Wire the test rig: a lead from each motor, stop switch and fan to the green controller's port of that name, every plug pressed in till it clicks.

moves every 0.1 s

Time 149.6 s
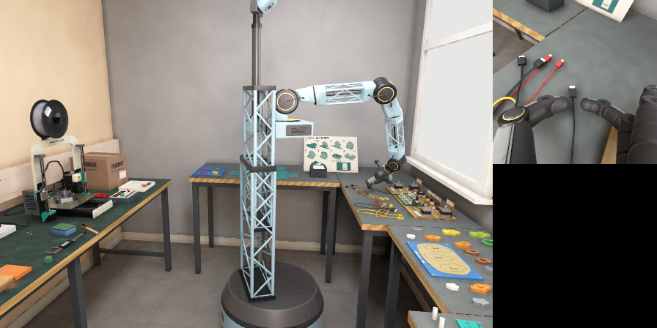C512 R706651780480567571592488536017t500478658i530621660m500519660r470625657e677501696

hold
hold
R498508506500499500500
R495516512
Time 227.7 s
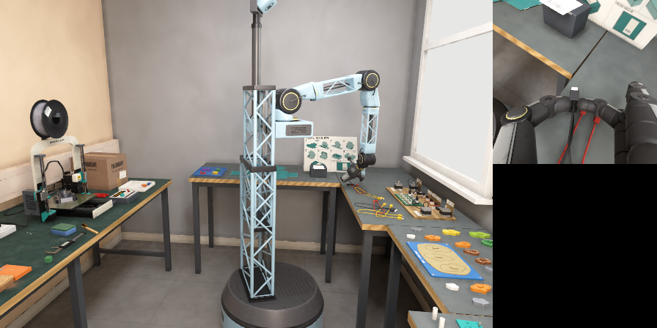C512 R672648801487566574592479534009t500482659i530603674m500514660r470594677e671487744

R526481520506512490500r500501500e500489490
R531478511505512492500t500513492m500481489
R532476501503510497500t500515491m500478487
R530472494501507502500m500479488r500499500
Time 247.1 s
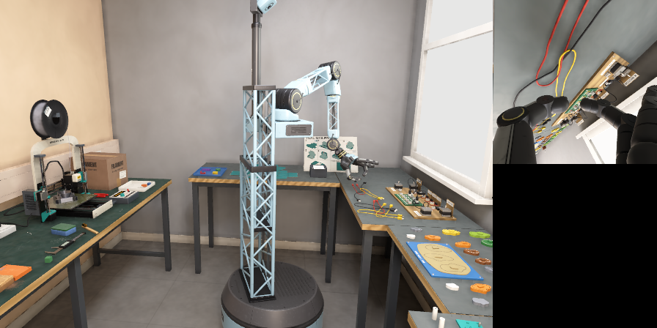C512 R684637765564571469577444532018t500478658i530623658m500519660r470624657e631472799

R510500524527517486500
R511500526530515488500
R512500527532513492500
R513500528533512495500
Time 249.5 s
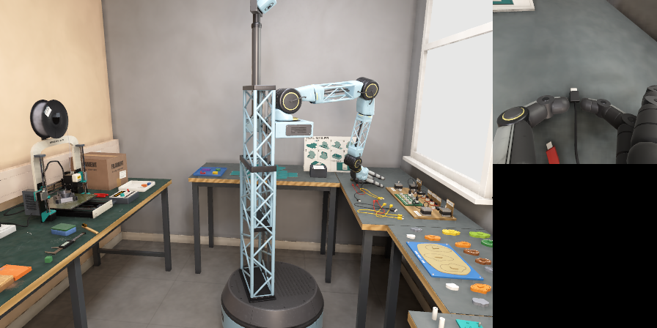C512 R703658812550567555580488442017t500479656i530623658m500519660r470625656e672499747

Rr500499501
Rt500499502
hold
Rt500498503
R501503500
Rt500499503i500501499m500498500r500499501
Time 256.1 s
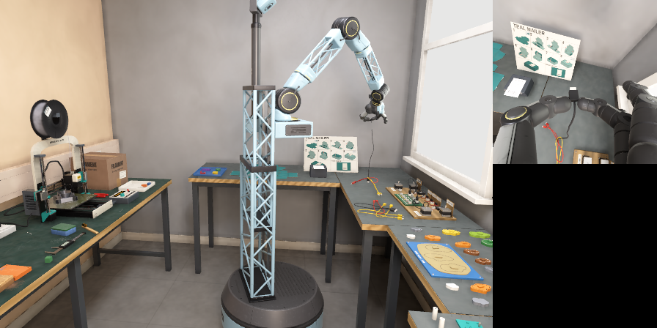C512 R710552820510566574599485500009t500482658i530594676m500514662r470594676e634420728

R520531495506493491500m500484491r500501500
R520533492508491487500t500512492m500481488
R517532490509489484500t500514491m500478486e539539471
R515533487509489482500t500516490m500475484
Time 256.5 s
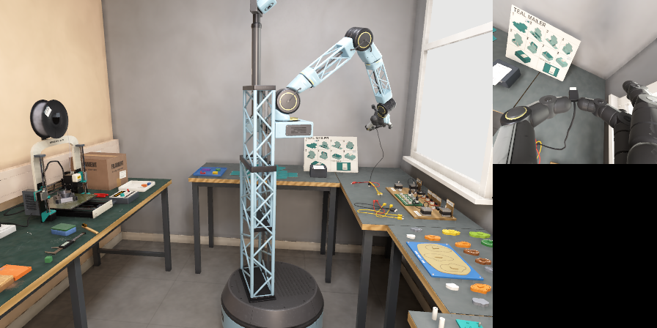C512 R718566817510555583593466512009t500482658i530594676m500514662r470595676e649435720

R515533484508490480500t500517488m500473481
R513533482507491478500t500519487m500470479
R511533480506491477500
R512535477503491475500
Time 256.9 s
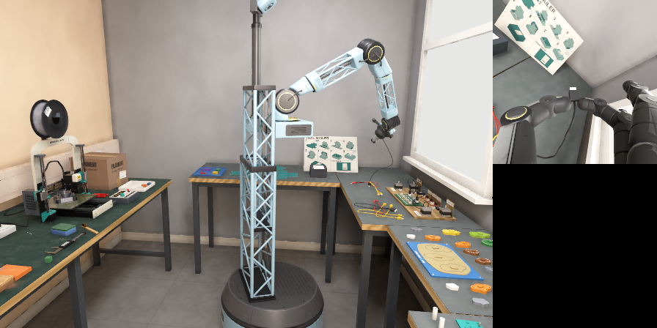C512 R723580809513543589575436519009t500482658i530594676m500514662r470595676e662452709

R512536475500491473500
R511536474497493473500
R510534472493495473500e510524483
R511533471488496474500e505514488
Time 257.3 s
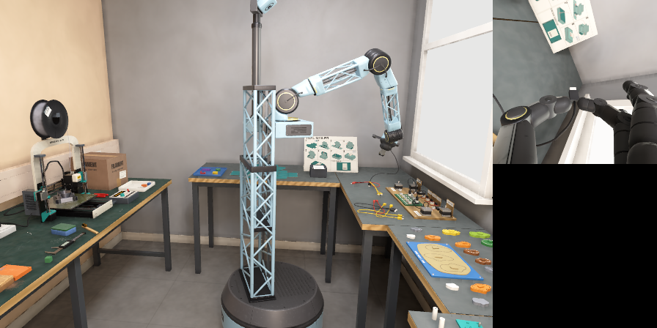C512 R729595798521542588541414530009t500482658i530594676m500514662r470595676e668465701

R510531470484497476500
R509530472481497478500
R509528473478498480500
R508526473476500482500
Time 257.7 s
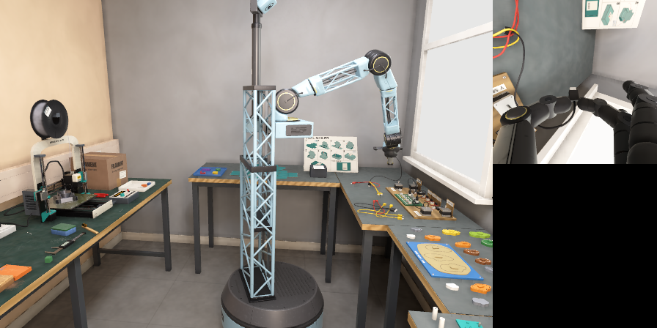C512 R733608785533556576511418556009t500482658i530594676m500514662r470595676e668466701

R508524475476502485500
R507523477476502487500
R508521478476503489500e494489552
R507520480477504490500e494494553
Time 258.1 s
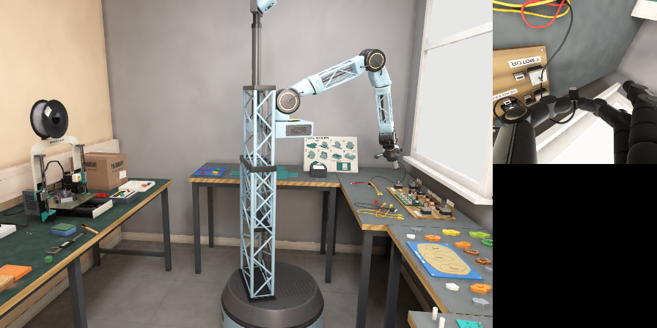C512 R737619775547570553499440580009t500482658i530594676m500514662r470595676e667462717

R506520481478505491500e494500554
R507521481479505492500e493505559
R507523482479505493500e492512565
R506526484479506493500e491519567
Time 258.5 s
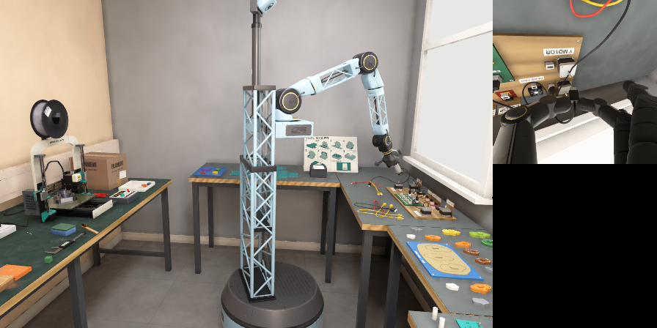C512 R740629766558577528499466594009t500482658i530594676m500514662r470595676e665464738

R505529486479506493500e490528568
R504531488481506493500e490533563
R503531494488504495500e495535544
R501527498
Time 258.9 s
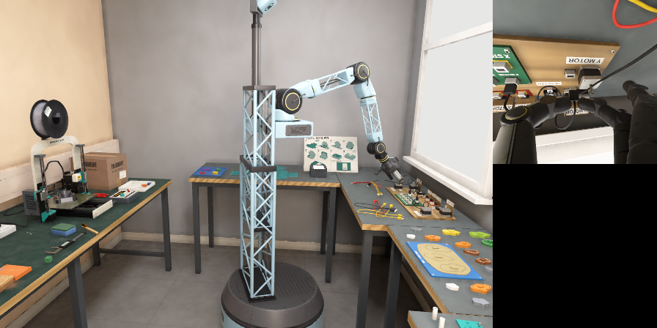C512 R742642761564576509502487599009t500482658i530594676m500514662r470595676e663477759

R500516499t500517489m500472481r500499500
Rt500515490i500499500m500475483
Rt500512492i500496502m500480487r500495502
Rt500509494m500485490r500496502
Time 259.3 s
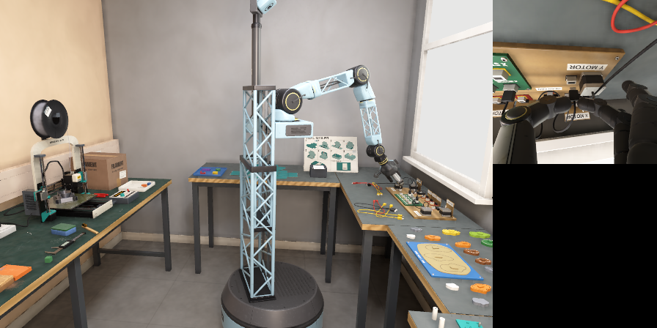C512 R742645761565576508503487599009t500482658i530592677m500514662r470592677e663481761

Ri500499501r500499501
Ri500502499m500485491r500502499
R500500500
hold
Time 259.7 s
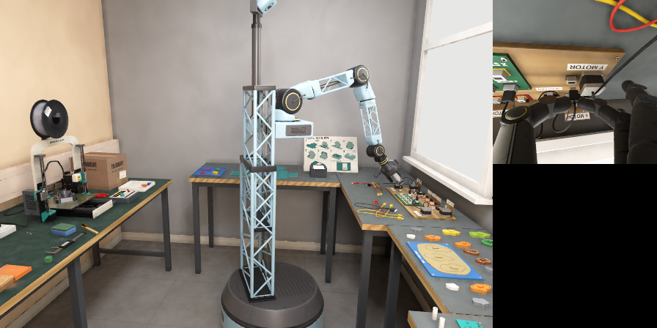C512 R742645761565576508503487599009t500482658i530593677m500514662r470593677e663481762

hold
hold
hold
hold
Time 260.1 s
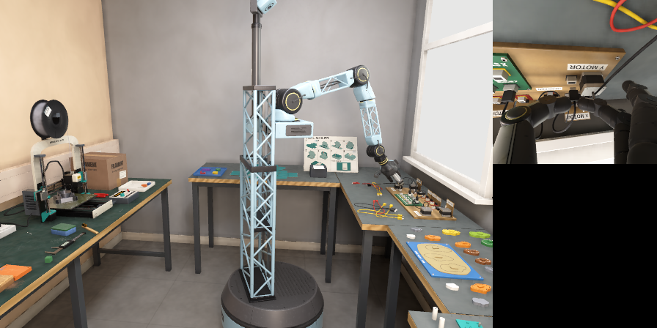C512 R742645761565576508503487599009t500482658i530593677m500514662r470593677e663481762

Ri500501500r500501500
hold
hold
hold
hold
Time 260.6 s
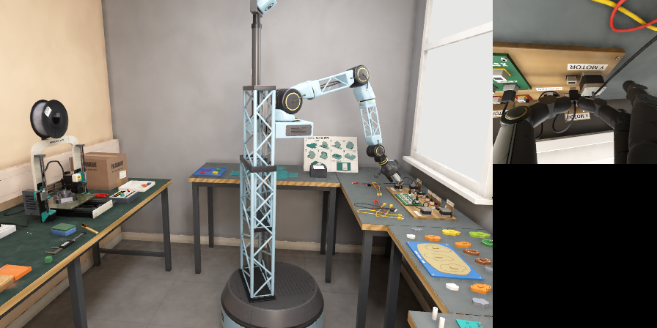C512 R742645761565576508503487599009t500482658i530594677m500514662r470594677e663481762

R500504499501498499500
R500508498501496499500
R500506498501497500500t500510494m500483489
Rt500509495m500484491
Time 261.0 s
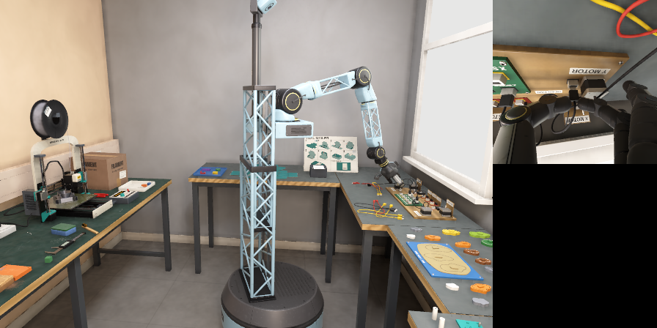C512 R742647760565575511499486599009t500482658i530594677m500514662r470594677e665483759

R500499500
hold
hold
R500500500500500499500
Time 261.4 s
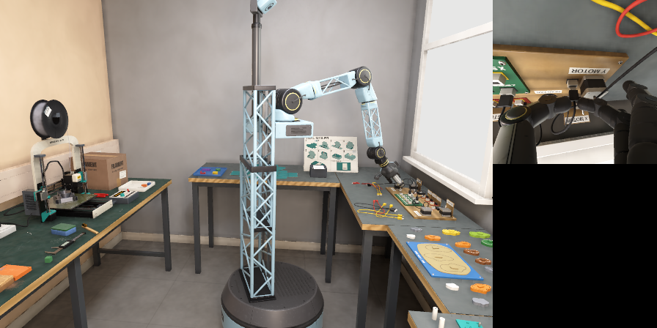C512 R742647761565575512499485599009t500482658i530594677m500514662r470594677e665483758

R499501500500500498500
hold
R500502499
R500503500
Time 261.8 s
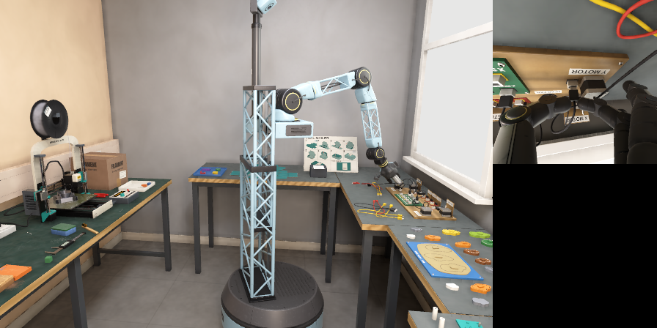C512 R742647761566574512499485599009t500482658i530594677m500514662r470594677e665484759

R500504500
Rt500511493m500482488
Rt500513492m500479486
Rt500514491m500476484
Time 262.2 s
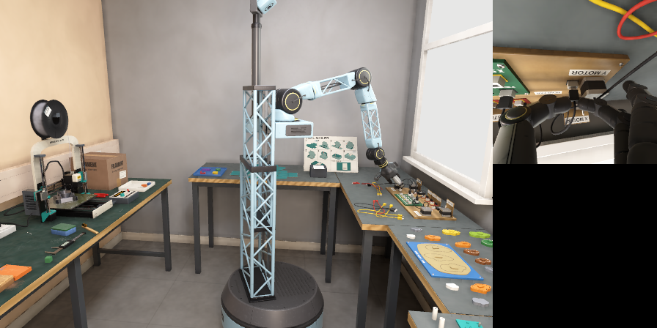C512 R742648761566574512499485599009t500482658i530594677m500514662r470594677e665485759

Rt500516490m500473481
Rt500518488m500470478
R500504500
R500505500500500501500
R500505500501500505500
R501506500502500510500
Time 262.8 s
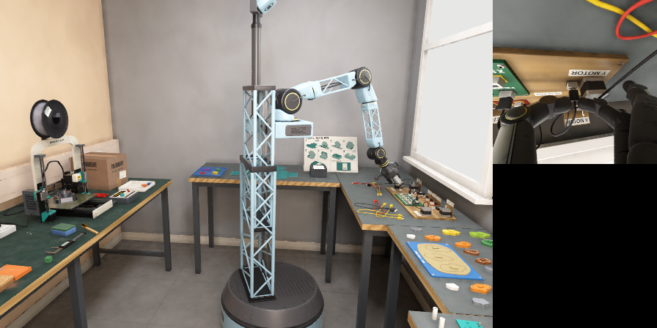C512 R742648761563577512500485599009t500482657i530594677m500515662r470594677e665484758

R501507500502500508500
R500507500503500503500
R499508501504500501500
R499509501504500501500
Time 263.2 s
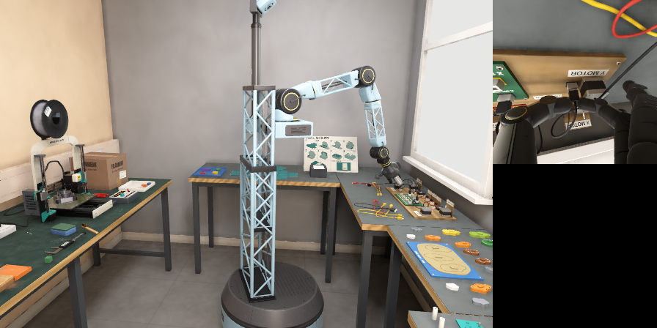C512 R742648760560579515501480598009t500483657i530594677m500515662r470594677e668483750

R499511501504500500500
R499512502504500500500
hold
hold
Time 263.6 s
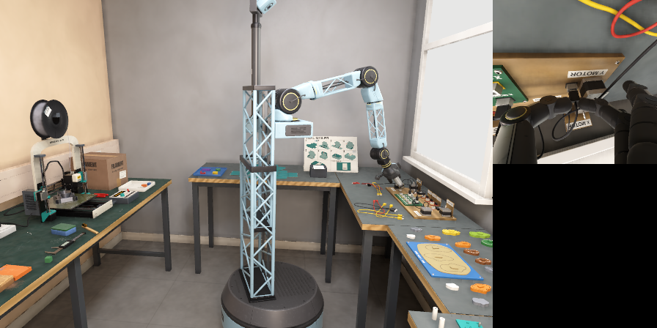C512 R742649760560578519500476597009t500483656i530594677m500516662r470594677e670483745

R501510502501500501500
R502510502502500501500
R502511502
R501512503502501500500t500517491
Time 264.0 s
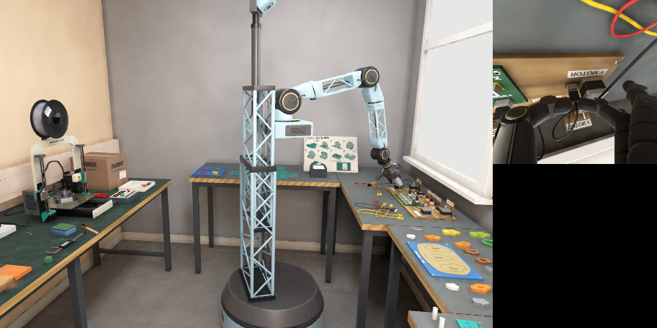C512 R742649760560577520500474597010t500483656i530594677m500516661r470594677e670483743

R501512503
hold
hold
R501504502
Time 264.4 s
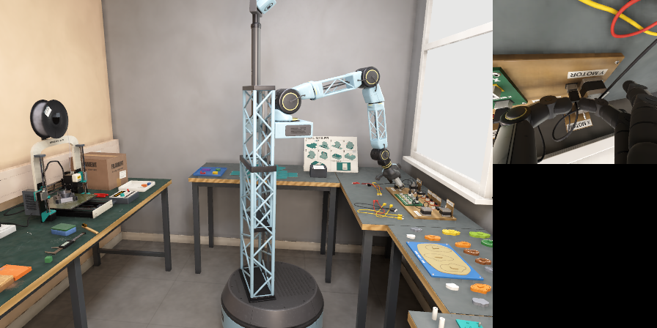C512 R742649760560577521500474596009t500483656i530594677m500516662r470594677e671484742

R500498500t500513494m500475485
R501497500t500505498m500491496
Rt500500499m500501500
Rt500499499
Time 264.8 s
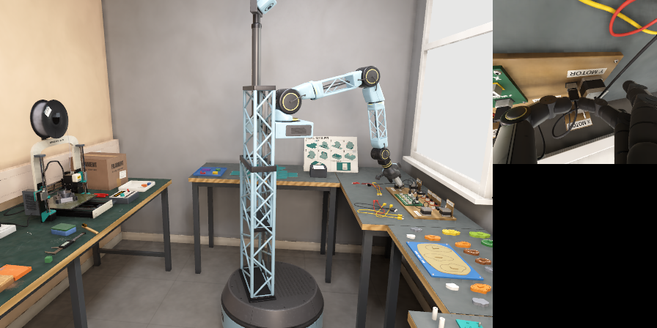C512 R742648760560577521501474596009t500483657i530594677m500515662r470594677e670483742

Rm500502500
Rt500498499
R499500500m500502500
Rt500499500i500509496m500503499r500509496
